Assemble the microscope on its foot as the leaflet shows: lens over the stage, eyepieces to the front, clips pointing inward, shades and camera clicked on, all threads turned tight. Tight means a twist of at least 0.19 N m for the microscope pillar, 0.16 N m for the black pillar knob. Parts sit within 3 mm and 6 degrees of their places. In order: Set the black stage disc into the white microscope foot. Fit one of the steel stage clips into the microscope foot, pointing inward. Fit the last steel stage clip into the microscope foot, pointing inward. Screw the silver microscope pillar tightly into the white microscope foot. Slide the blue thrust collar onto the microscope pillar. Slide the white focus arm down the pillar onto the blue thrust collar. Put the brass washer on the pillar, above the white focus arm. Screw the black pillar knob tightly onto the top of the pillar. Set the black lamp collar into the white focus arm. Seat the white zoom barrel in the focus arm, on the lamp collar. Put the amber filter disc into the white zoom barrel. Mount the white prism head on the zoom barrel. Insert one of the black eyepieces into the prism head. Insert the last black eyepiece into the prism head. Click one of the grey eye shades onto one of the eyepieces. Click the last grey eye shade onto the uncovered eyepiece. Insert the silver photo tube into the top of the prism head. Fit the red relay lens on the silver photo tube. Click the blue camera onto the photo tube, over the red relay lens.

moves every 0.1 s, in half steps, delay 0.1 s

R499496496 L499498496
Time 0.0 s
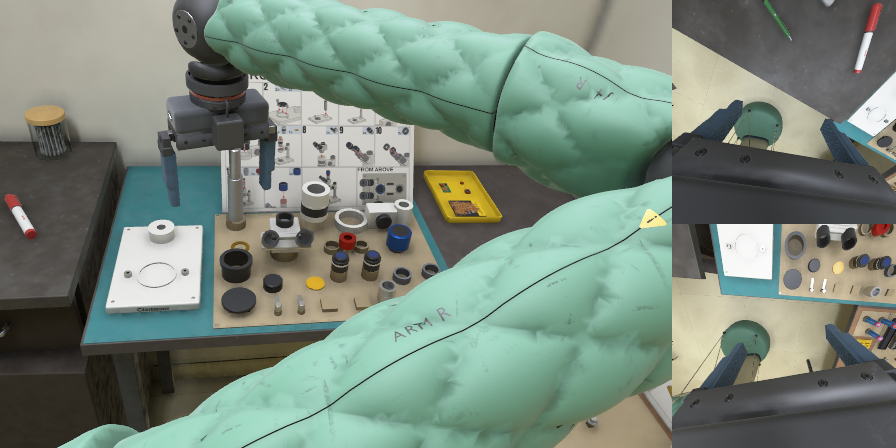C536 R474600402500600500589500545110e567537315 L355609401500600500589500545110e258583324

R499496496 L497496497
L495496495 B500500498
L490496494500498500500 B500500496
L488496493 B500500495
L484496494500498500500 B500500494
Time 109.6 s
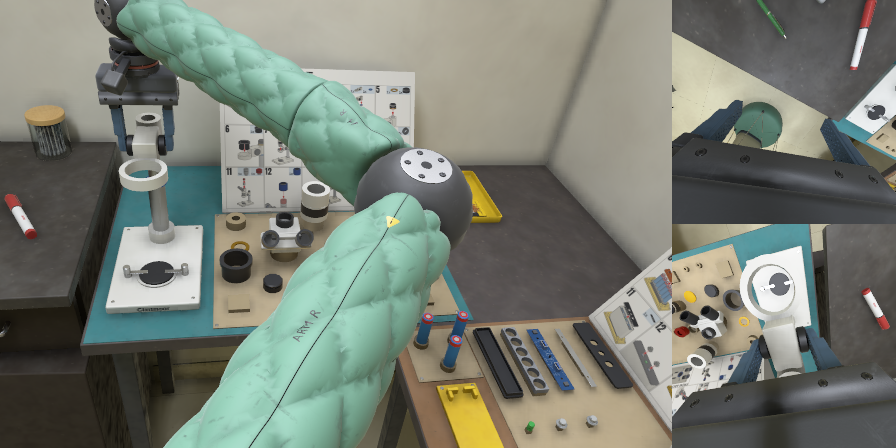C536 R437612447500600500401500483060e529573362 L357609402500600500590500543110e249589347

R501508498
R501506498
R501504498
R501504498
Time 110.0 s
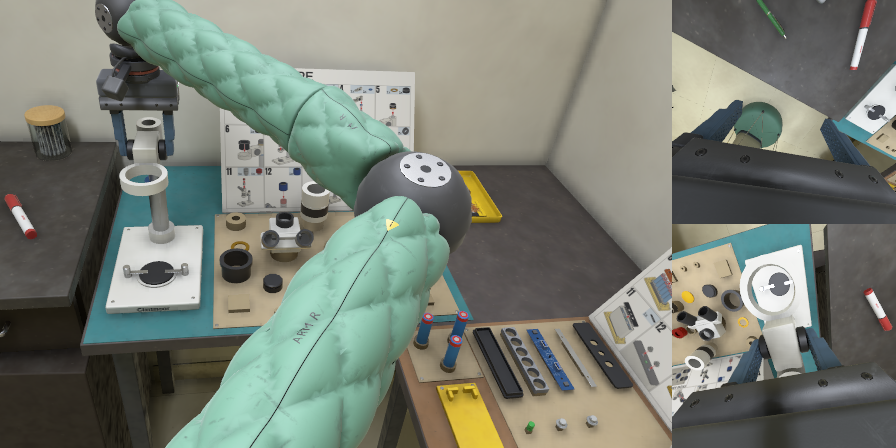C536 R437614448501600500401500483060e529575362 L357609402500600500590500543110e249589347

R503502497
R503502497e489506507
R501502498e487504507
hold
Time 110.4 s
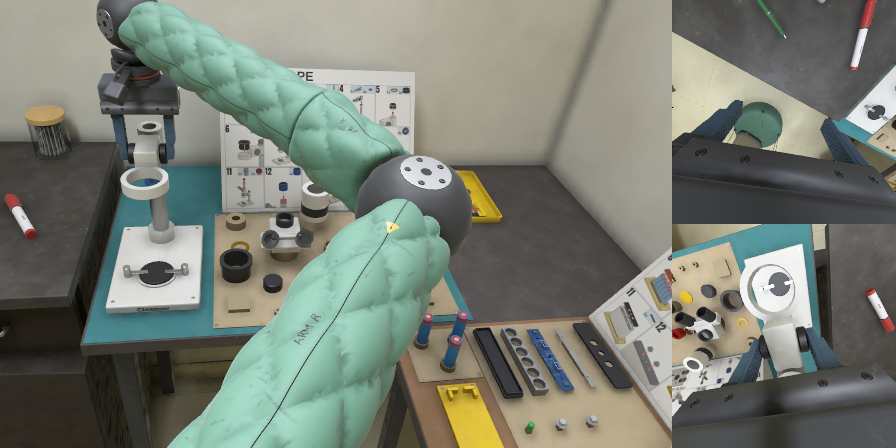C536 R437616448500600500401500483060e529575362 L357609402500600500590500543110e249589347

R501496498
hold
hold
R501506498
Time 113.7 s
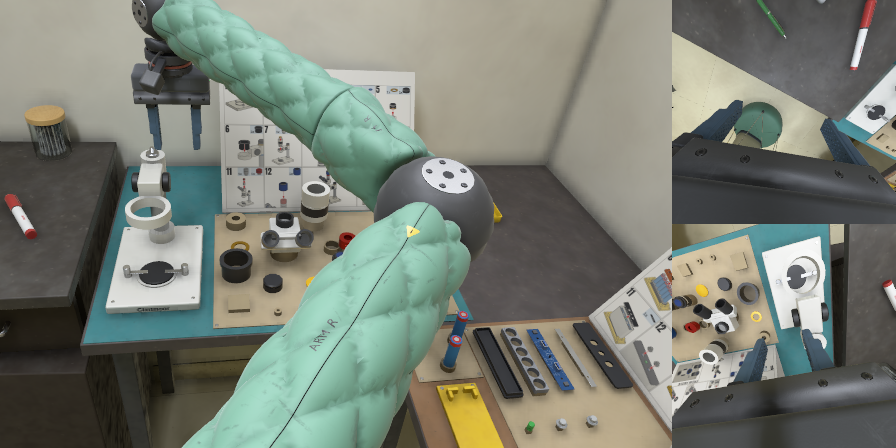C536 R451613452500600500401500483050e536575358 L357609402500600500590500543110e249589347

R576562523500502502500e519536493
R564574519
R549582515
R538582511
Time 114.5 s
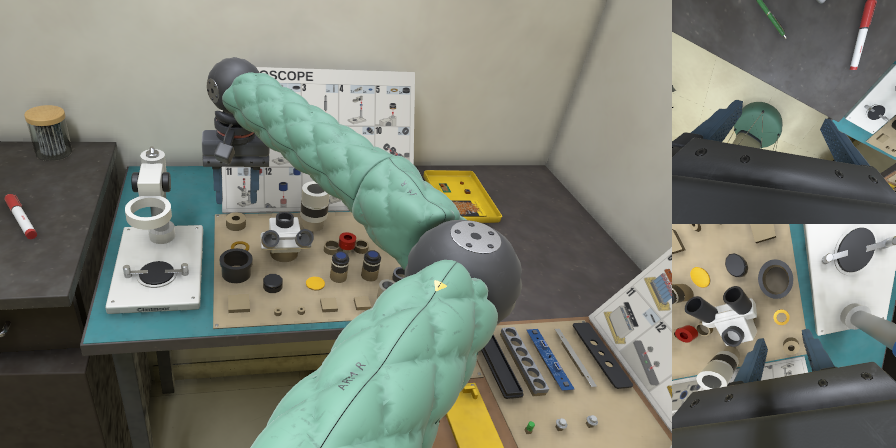C536 R471646459500600499401500484050e544591354 L357609402500600500590500543110e249589347

R503570497e487542507
R501566498e484538510
R501550498
R500534498
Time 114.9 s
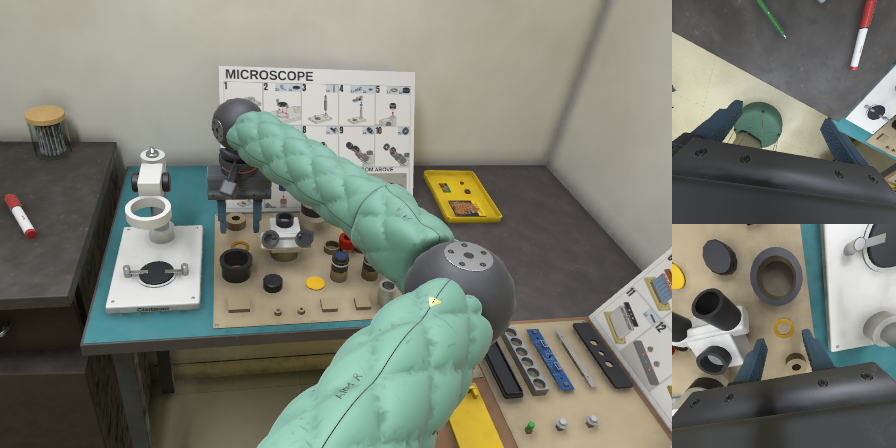C536 R472660459500600499401500484050e544596354 L357609402500600500590500543110e249589347

R500512498
hold
hold
hold
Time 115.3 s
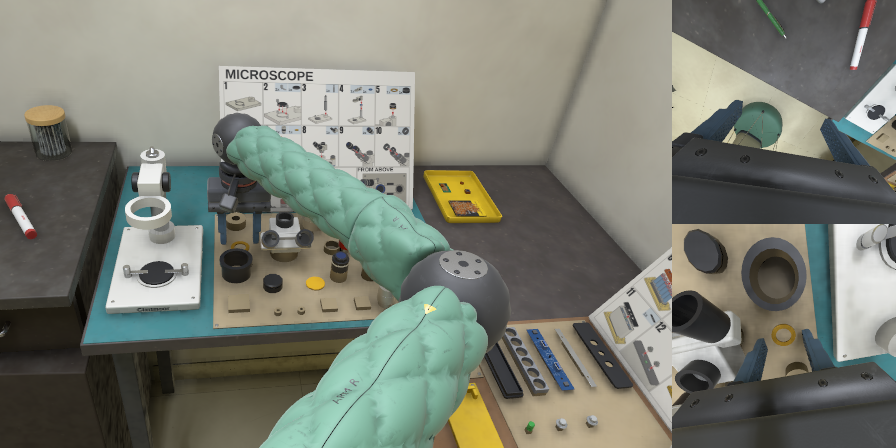C536 R472665459500600500401500484050e544599354 L357609401500600500590500543110e249589347

R501498498
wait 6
R501504498
R501512498
R501516498
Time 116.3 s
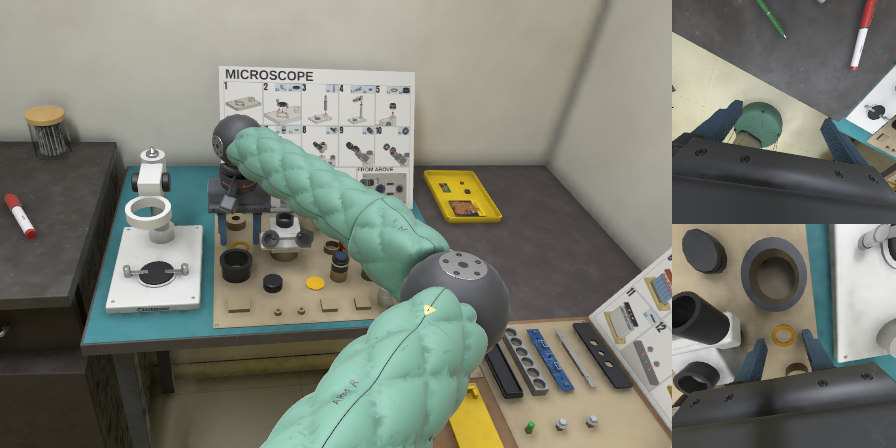C536 R472667459500600500401500484050e543599354 L357609402500600500590500543110e249589347

R502514500
hold
hold
R501496498502500500479
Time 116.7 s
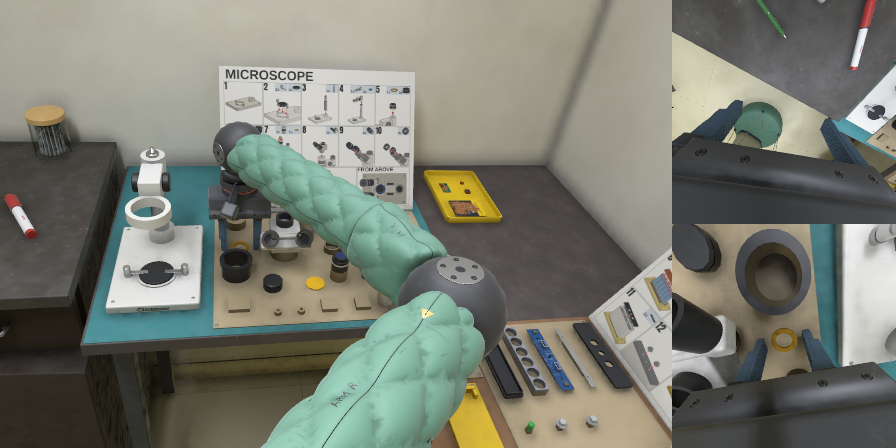C536 R472669459500600500401500484050e543601354 L357609402500600500590500543110e249589347

hold
hold
hold
hold
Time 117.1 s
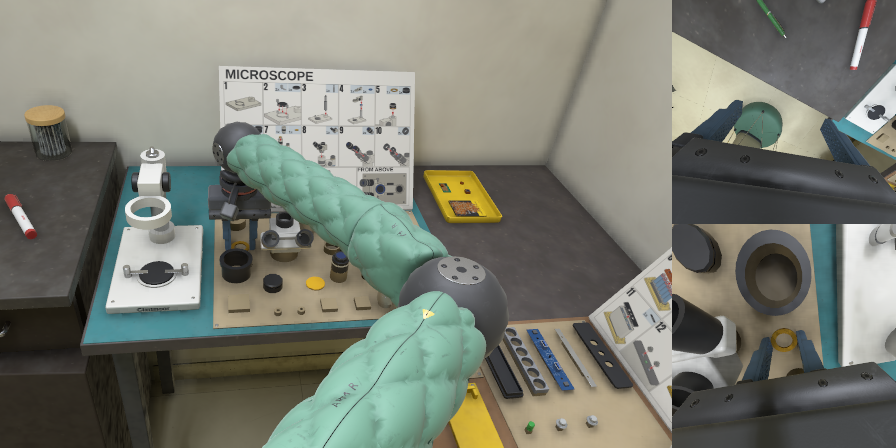C536 R472669459500600500401500484035e544601354 L357609402500600500590500543110e249589347

hold
R501496498500500500492
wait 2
R500484498
R500466498
R493440498500502500500
R487418497500506500500e482470513
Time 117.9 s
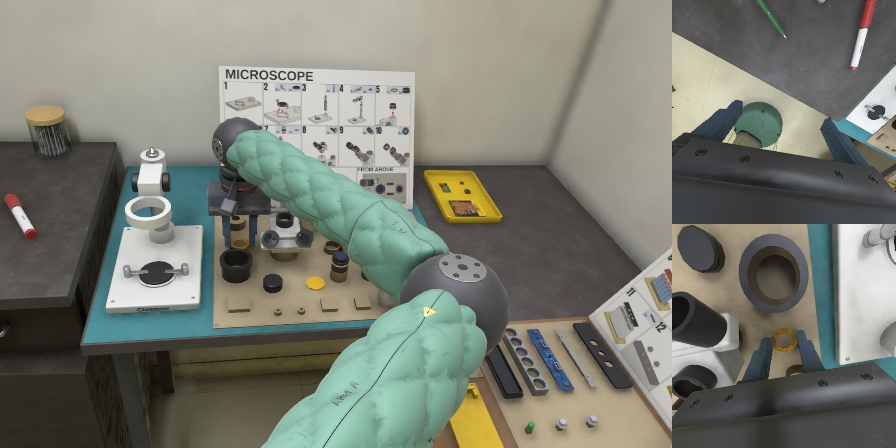C536 R472664459500600500401500484035e544598354 L357609402500600500590500543110e249589347

R477400497500510500500e477460516
R468396497500514500500e470458520
R462400497500514500500e464462523 Le508504506
R462396497498514500500e462460522
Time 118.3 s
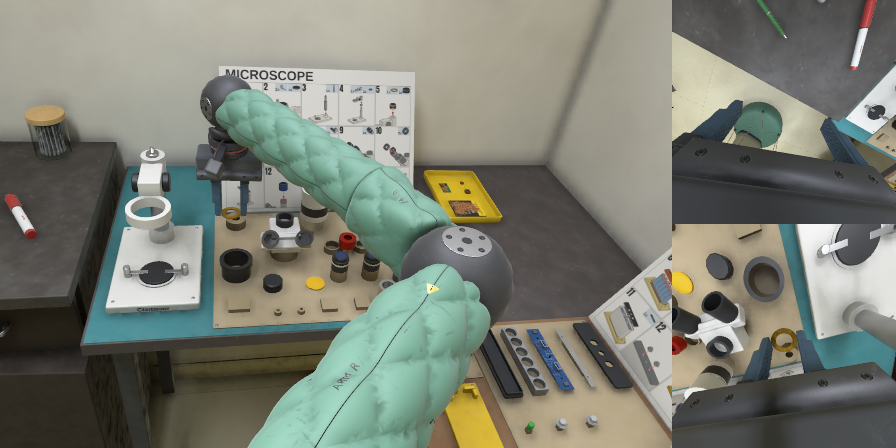C536 R466643459500600501400500492035e541587357 L357609401500600500590500543110e249588347

R465396498498516500500e462462520
R461394499500516500500e456458523 Le510510506
R450408496500520500500e447464527
R437418497500526500500e439466529
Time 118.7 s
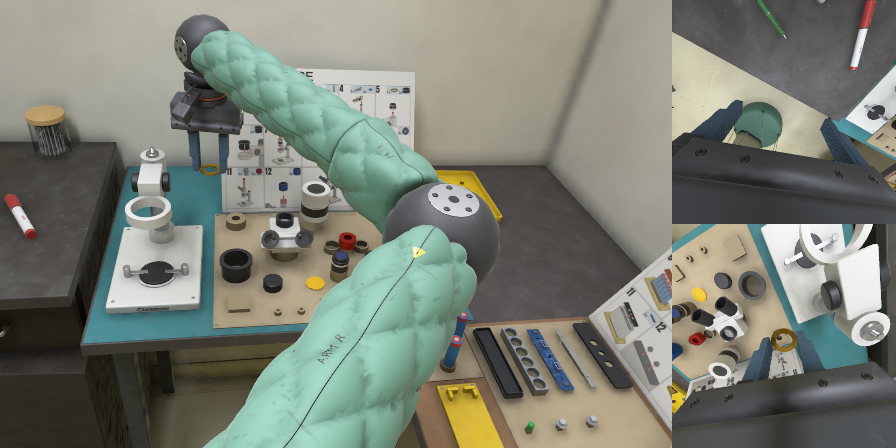C536 R457621459500600500400500505035e534577360 L357609402500600500590500543110e249589347

R425438498500530500500e433474531
R427466497500530500500
R444482497500522500500
R468494497500514500500
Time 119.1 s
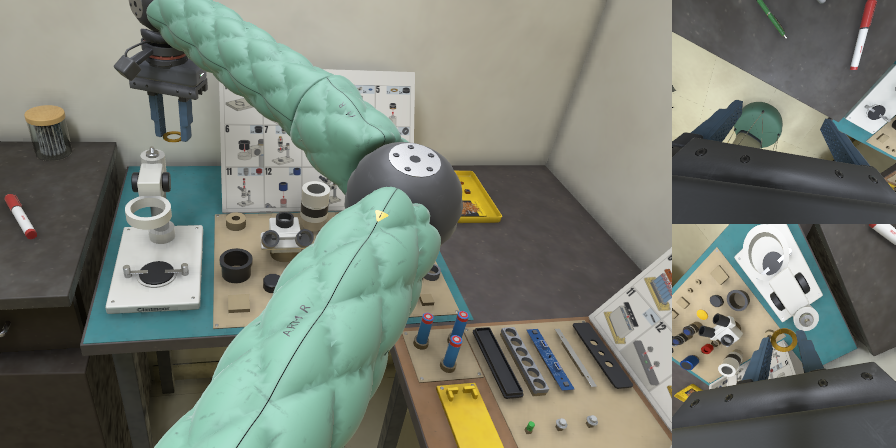C536 R441610459500600500403500526035e523572365 L357609402500600500590500543110e249589347

R477504497500512502500
R479512497502512501500
R485520497
R493524498500502500504
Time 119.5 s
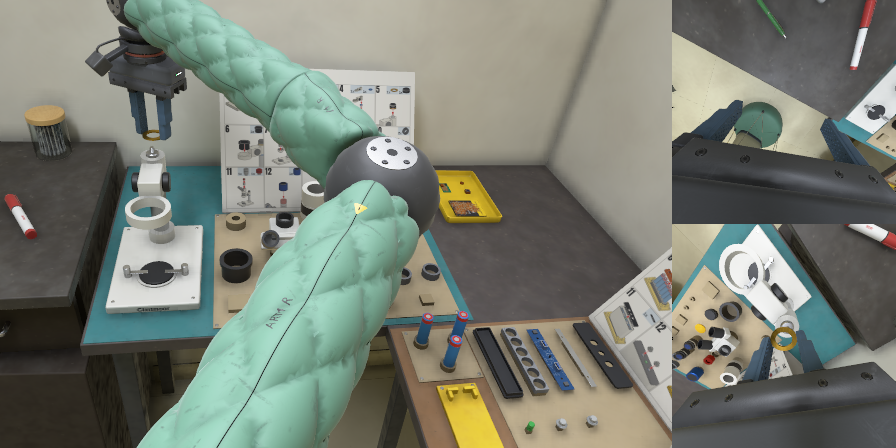C536 R436612459500600500406500534034e521573366 L357609402500600500590500543110e249589347

R499514496
hold
R503498497
hold
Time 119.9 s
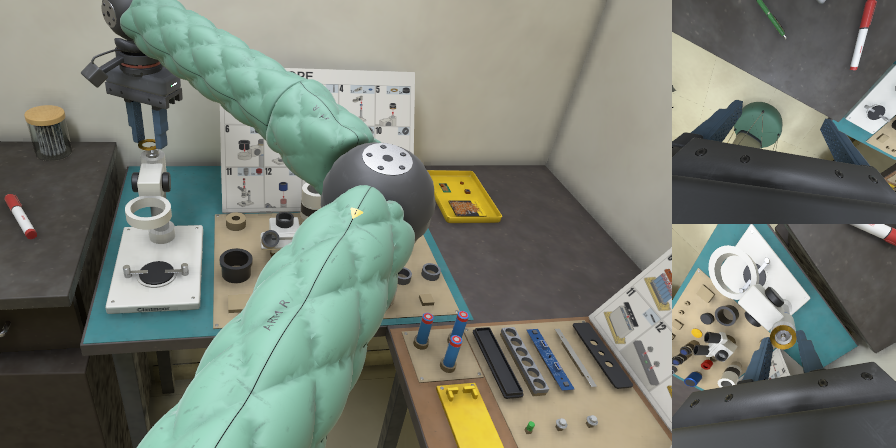C536 R435616459500600500406500535034e521575366 L357609402500600500590500543110e249589347

hold
hold
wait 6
R502498501
R505502505
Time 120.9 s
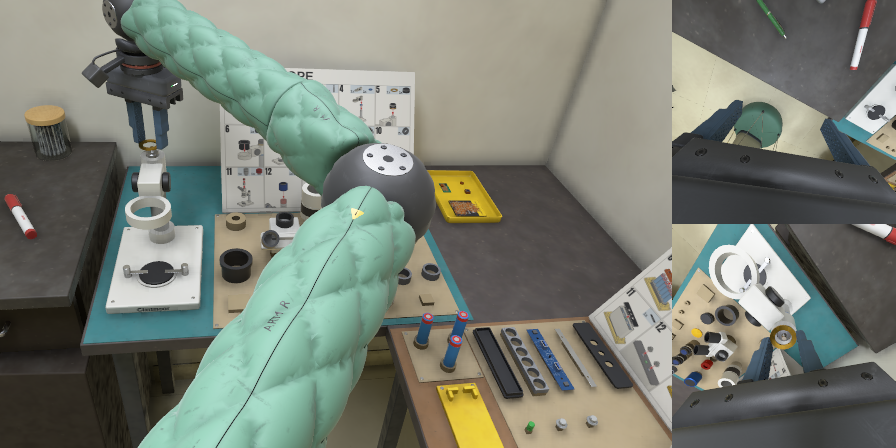C536 R435616459500600500406500535034e521575366 L357609402500600500590500543110e249589347

R505508503
R502510500e483506508
R501508498e485508508
R501502498e489512505
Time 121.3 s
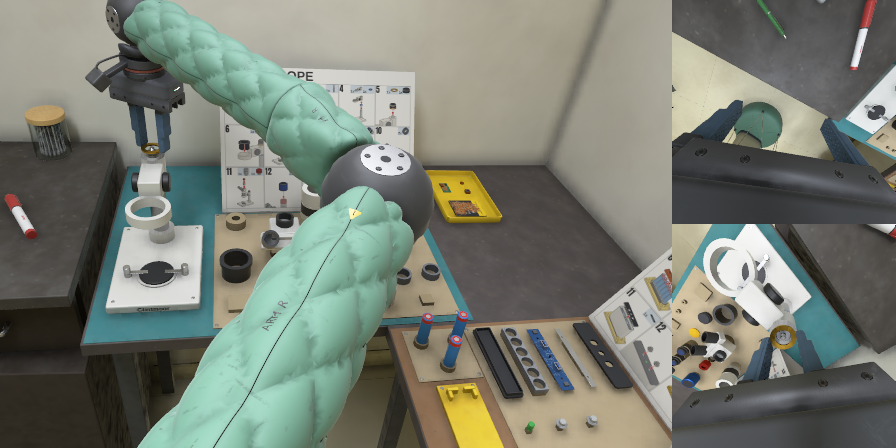C536 R435618460500600500406500535034e521575366 L357609402500600500590500543110e249589347

R503504497
R501504498
R501504498
R501504498
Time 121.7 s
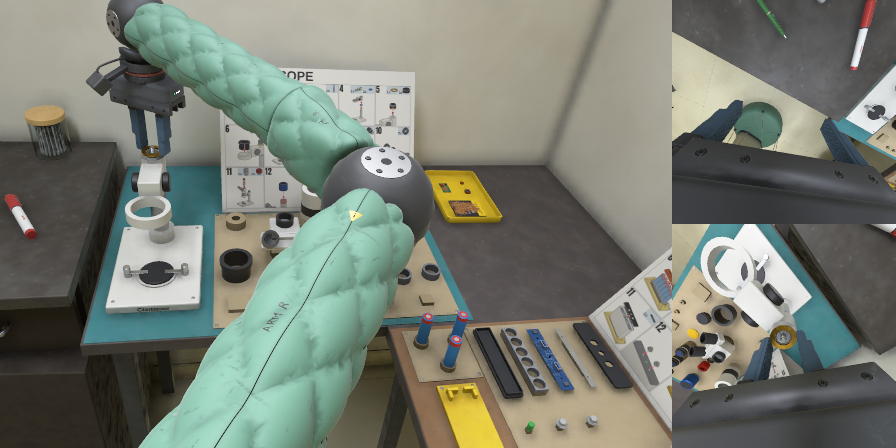C536 R435620460500600500406500535034e521576366 L357609402500600500590500543110e249589347

R501504498
R501502498
hold
hold
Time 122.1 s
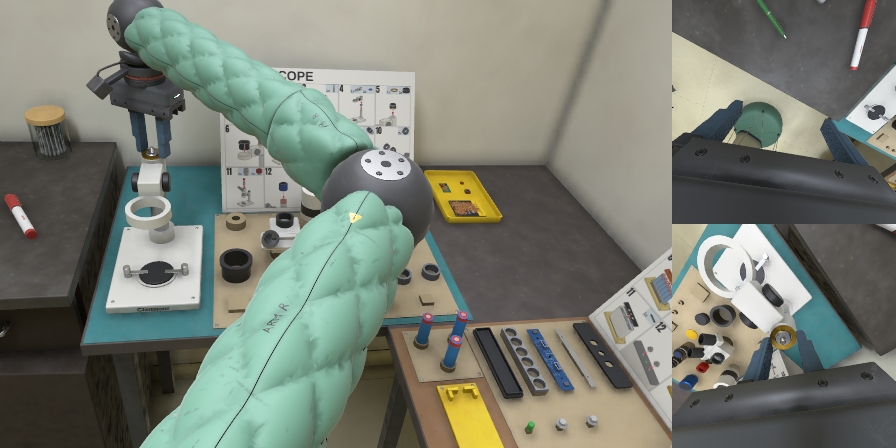C536 R435621460500600500406500535034e521577366 L357609402500600500590500543110e249589347

R503498497500500500512
hold
hold
R501498498
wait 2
R501484498
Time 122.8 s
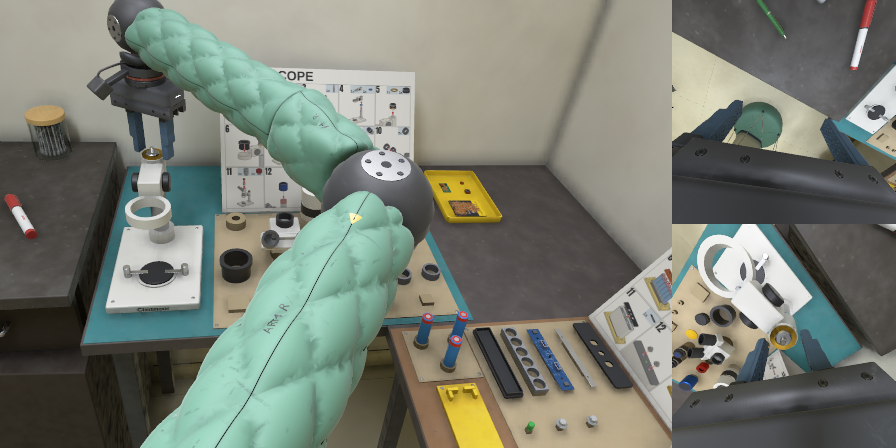C536 R435621460500600500406500535046e521577366 L357609402500600500590500543110e249589347

R503470495
R512454491500498500500
R523446486500494500504
R535462483500490500500e514486490
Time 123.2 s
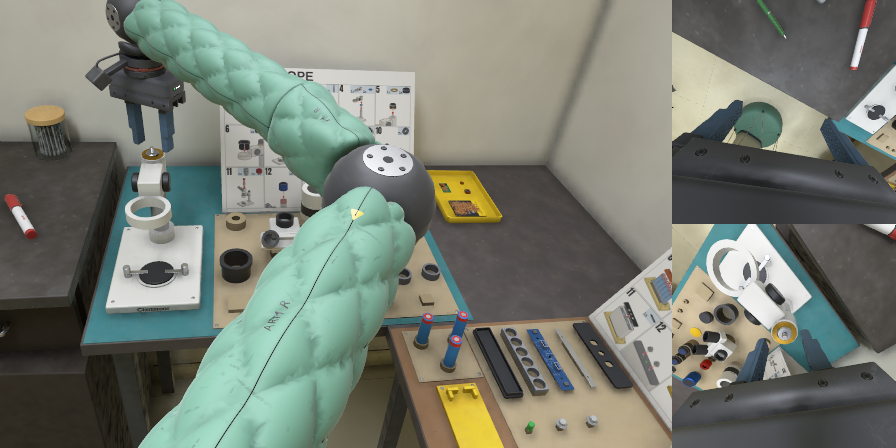C536 R436616460500600500406500534046e521575366 L357609402500600500590500543110e249589347

R538490480500490500500e518498491
R531500484500492500500
R524504488500494500500
R531512482500492500500
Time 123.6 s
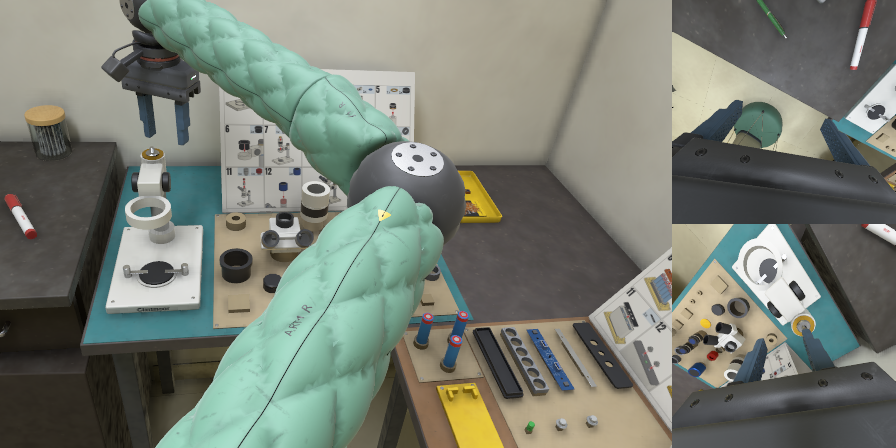C536 R444612456500600500404500527050e529572362 L357609401500600500590500543110e249589347

R547520474500488500500
R568532467500482502500
R577540463500480502500e558534469
R579550462498480500500e557534465
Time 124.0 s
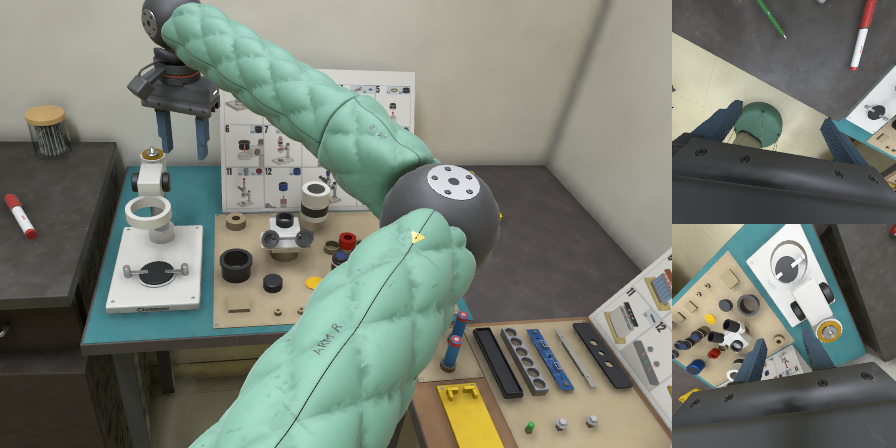C536 R455618450500600501401500516050e542578355 L357609402500600500590500543110e249589347

R575554463500480500500e550534469
R572560464500480500500e551538465
R570564465500482500500e544538469
R566568467500482500500e541542467
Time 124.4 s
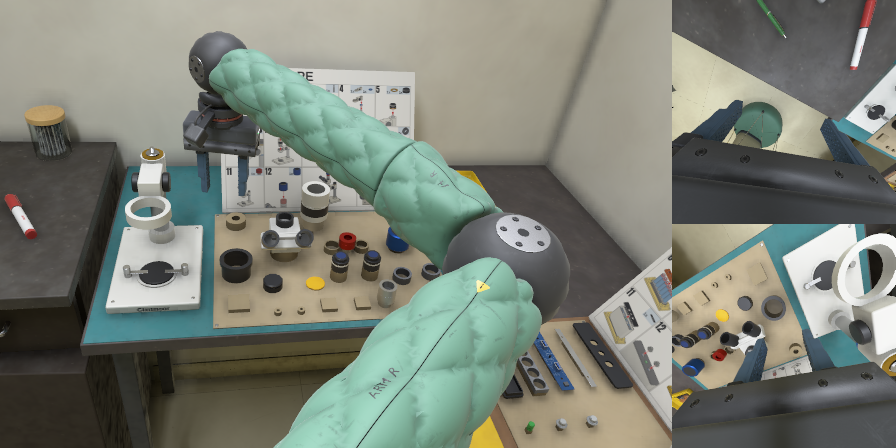C536 R471631443500600500400500501050e556584345 L357609402500600500590500543110e249589347

R562570468500482500500e538542468
R562574468498484500500e534540469
R557572472500486500500e528534473
R542570479500488500500
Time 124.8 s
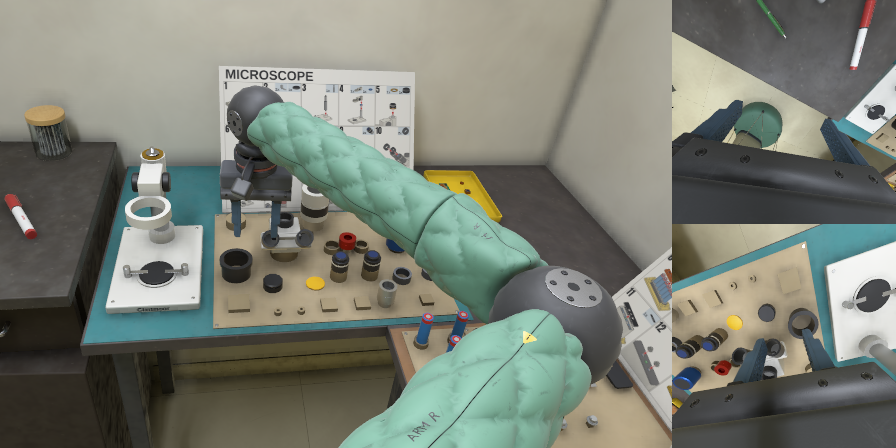C536 R484645437500600500401500490050e564590338 L357609402500600500590500543110e249589347

R527566485500492500500
R513552493
R503532495
R498512499
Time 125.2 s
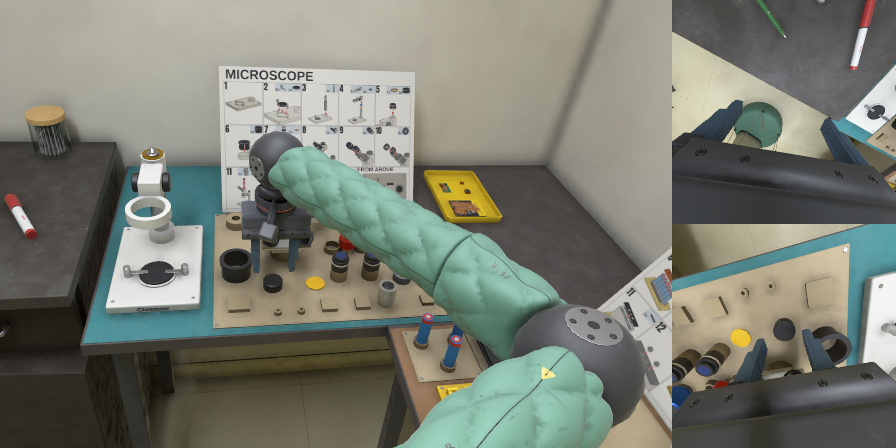C536 R490660434500600500401500483050e568596333 L357609402500600500590500543110e249589347

R500500498
hold
hold
hold
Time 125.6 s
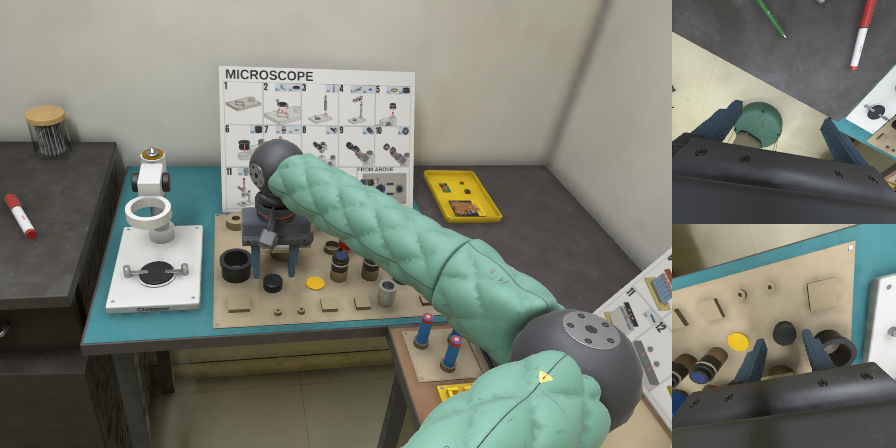C536 R490662433500600500401500484050e568597333 L357609401500600500590500543110e249589347

hold
R498496499
R496496499
hold
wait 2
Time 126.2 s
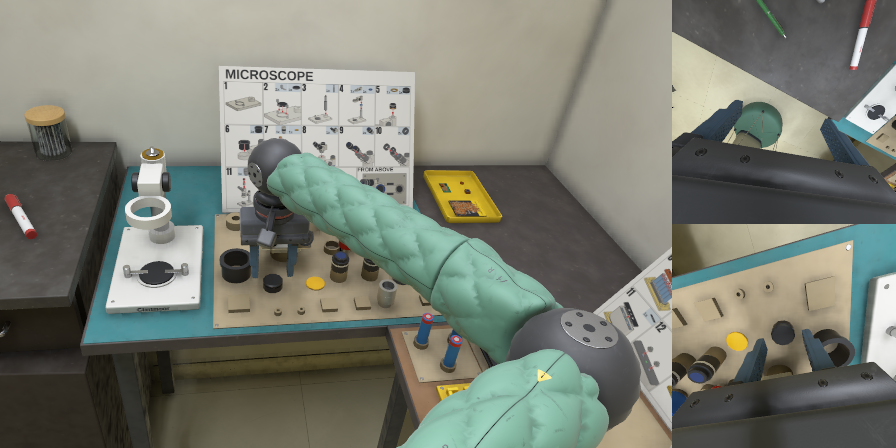C536 R490662434500600500401500484050e567597333 L357609402500600500590500543110e249589347

R500510498
R500522498
R500528498
R500524498
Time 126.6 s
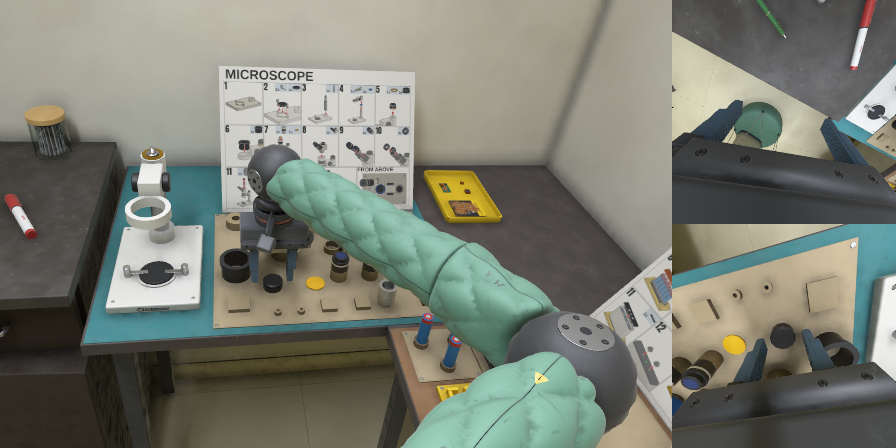C536 R490666434500600500401500484050e567599333 L357609402500600500590500543110e249589347

R500514498
hold
hold
R500496498500500500460
R500496498500500500460
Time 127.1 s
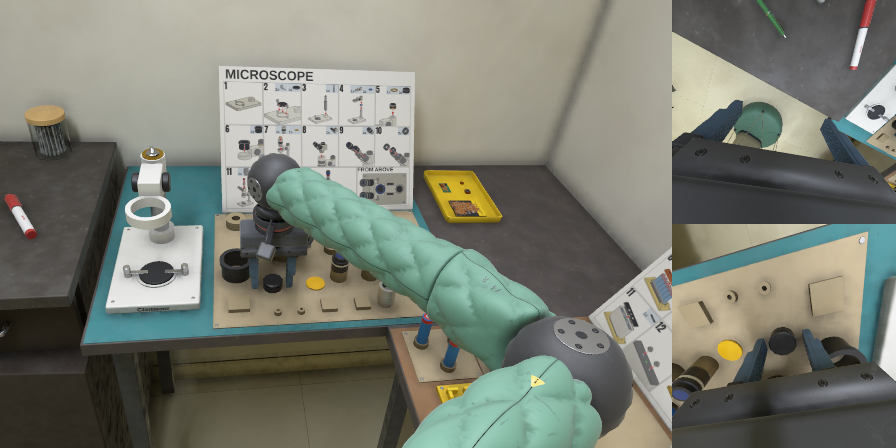C536 R490668434500600500401500484050e567600334 L357609401500600500590500543110e249589347

R500498498500500500460
R500498498500500500460
R500498498500500500490
R500498498500500500490
R501498498500500500490
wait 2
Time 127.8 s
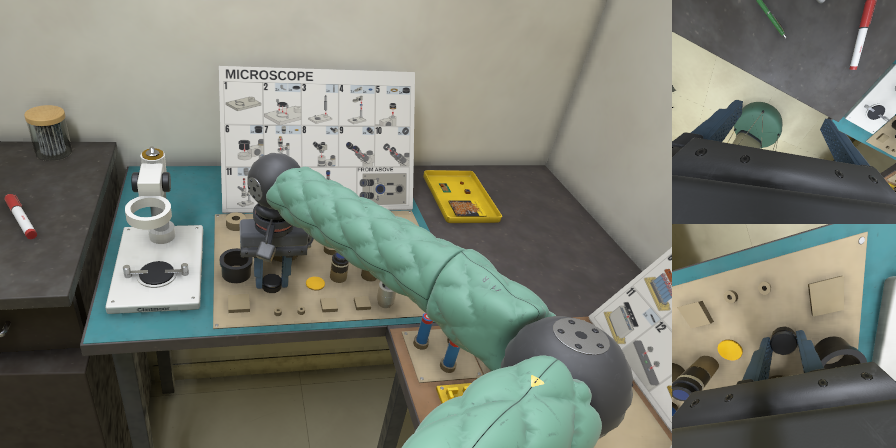C536 R490668434500600500401500484034e567600333 L357609402500600500590500543110e249589347

R500498498
Re490496511
hold
hold
hold
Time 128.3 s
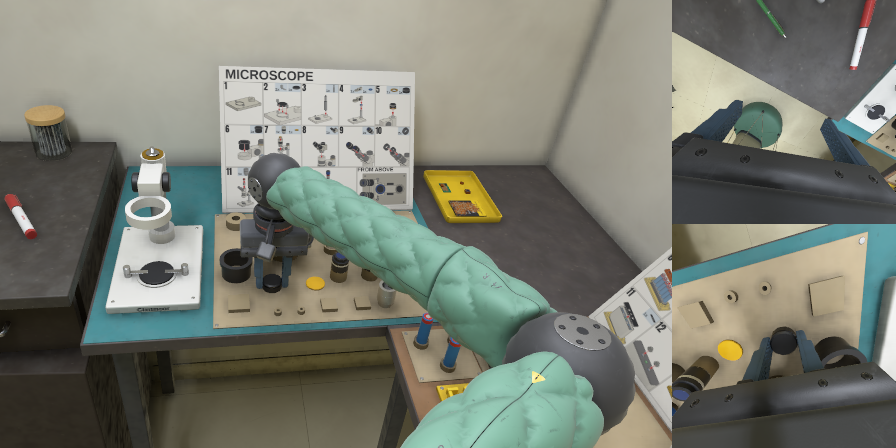C536 R490668434500600500401500484034e567599334 L357609402500600500590500543110e249589347

R500484498
R500468498
R498442499
R494418499
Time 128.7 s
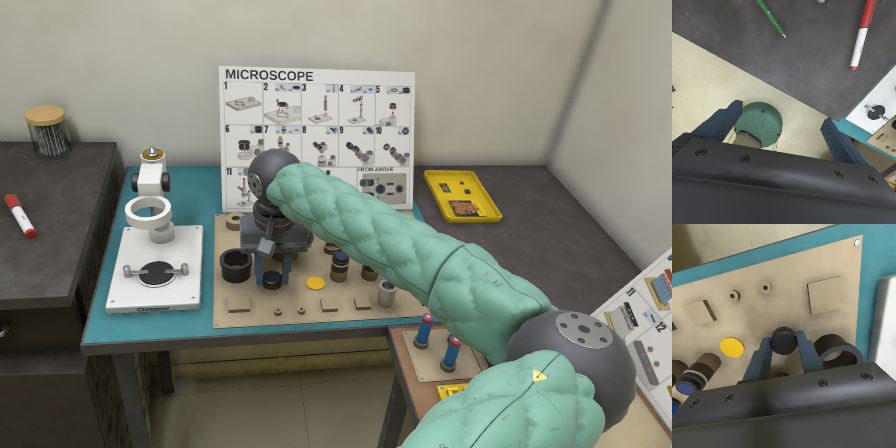C536 R490664434500600500401500484034e567597333 L357609402500600500590500543110e249589347

R481404507500502500500
R466402514500504500500e467464535 Le506508507
R450410523500508498500e454460546
R435418528500510500500
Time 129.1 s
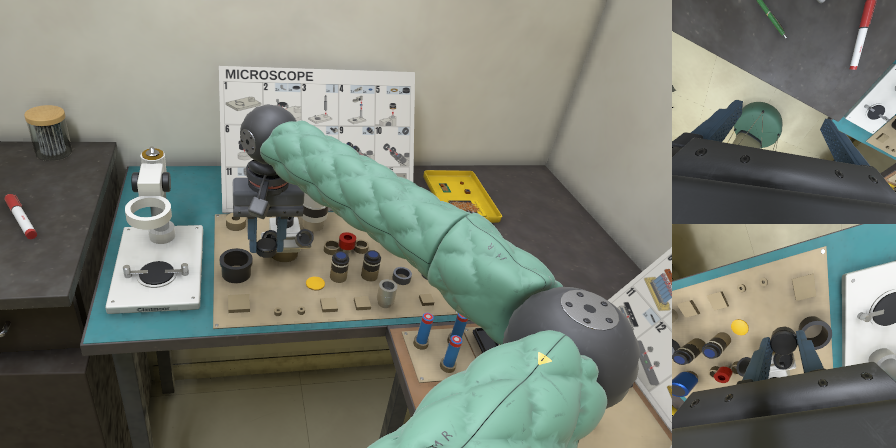C536 R484644436500600500401500486034e563588339 L357608401500600500590500543110e249589347

R427432530500510500500
R424436533500510500500
R418438534500510500500
R418440534502510500500e416472562
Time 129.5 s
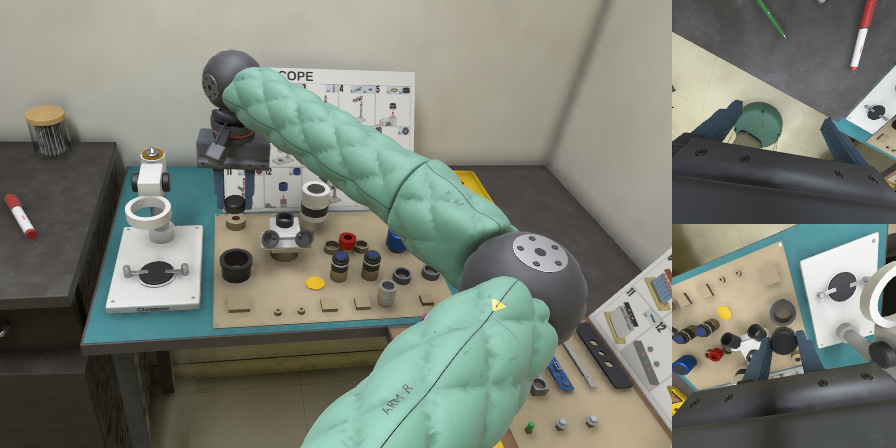C536 R468629444500600500400500494034e549583350 L357609402500600500590500543110e249590347

R418438534502512500500e417472555
R420438534500512500500e410472555
R418440536500510500500e409476549
R422444535502510500500e410478545
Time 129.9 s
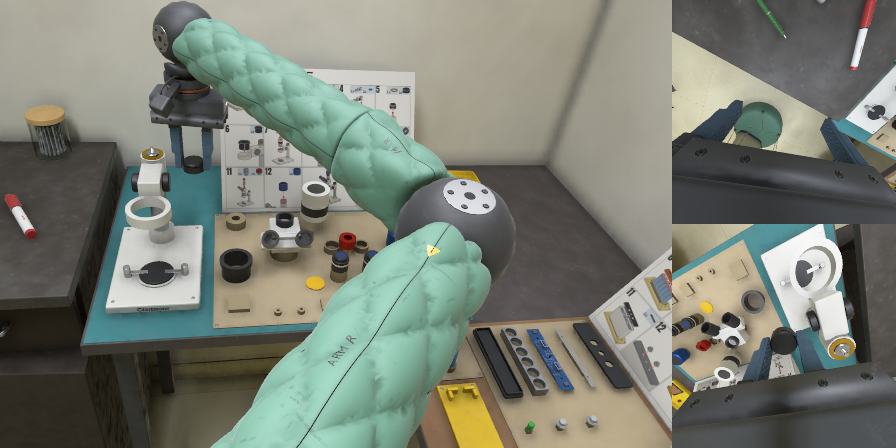C536 R450616452500600499400500503034e532574360 L357609402500600500590500543110e249589347

R431468529502510500500e415490541
R442490524502508501500e430504534
R468512514500506502500e452514524
R493522504
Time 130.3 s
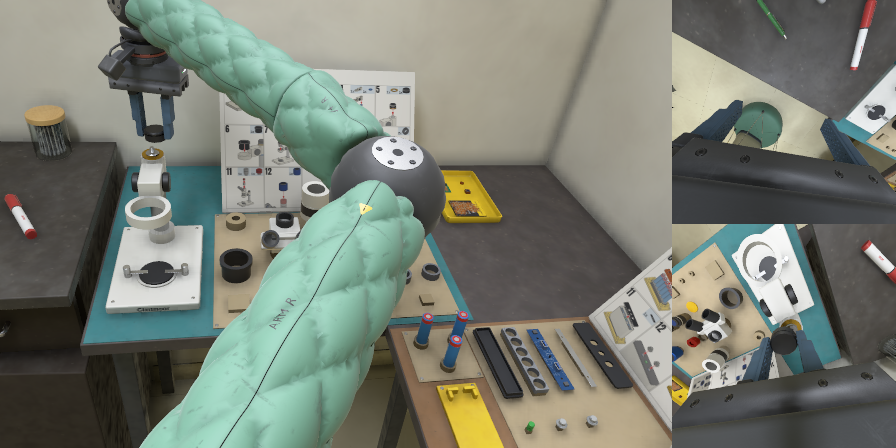C536 R435612459500600500400500509034e520573366 L357609402500600500590500543110e249589347

R501514498
hold
hold
hold
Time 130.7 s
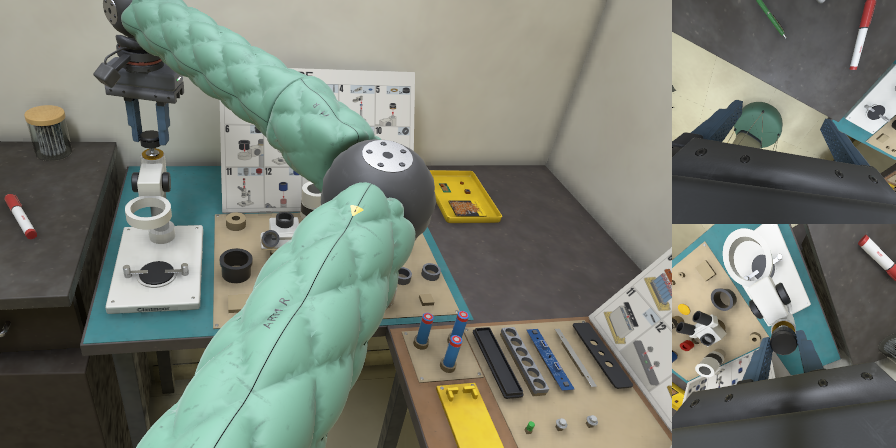C536 R435615459500600500400500510034e520574366 L357609402500600500590500543110e249589347

R501498498
hold
R505498497
R507498496
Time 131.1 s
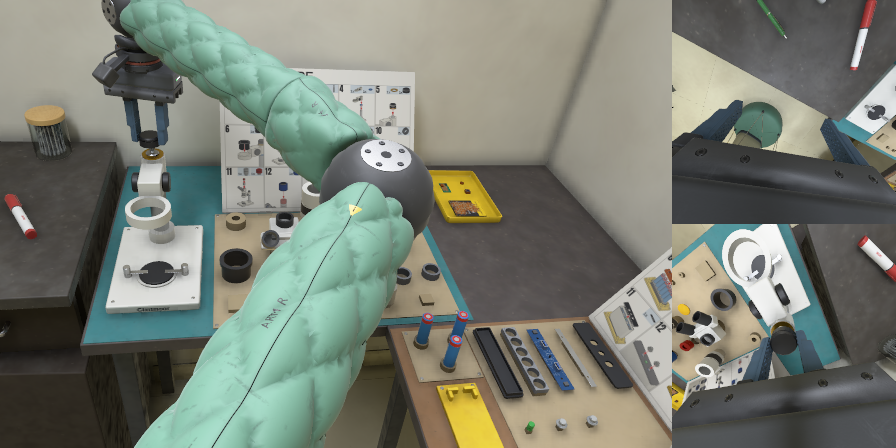C536 R434615459500600500400500510034e520574366 L357609402500600500590500543110e249589347

hold
hold
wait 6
R500496498
hold
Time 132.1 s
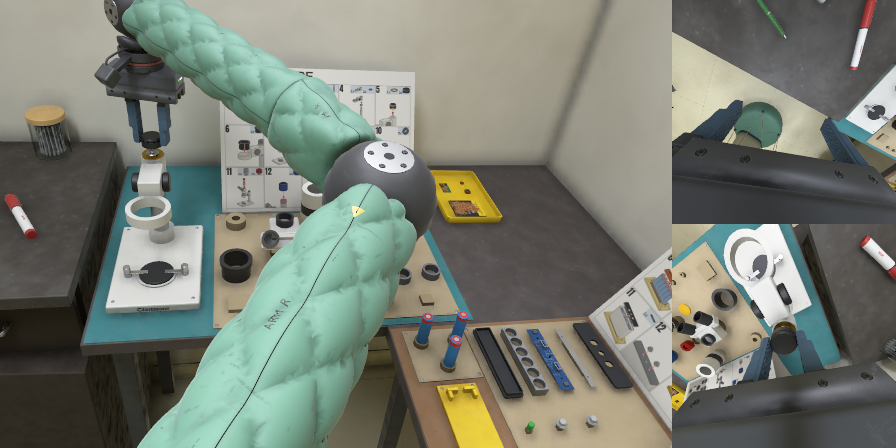C536 R435615459500600500400500510034e521574366 L357609402500600500590500543110e249589347

R501496496
hold
hold
hold
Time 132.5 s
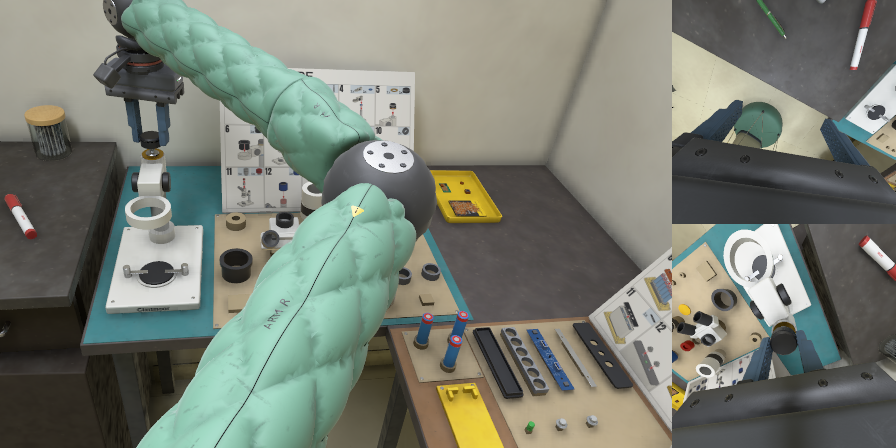C536 R435615459500600500400500510034e521574366 L357609402500600500590500543110e249589347

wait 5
R502498500
R500502500502500501500
R500504498
R503504497
R503504497
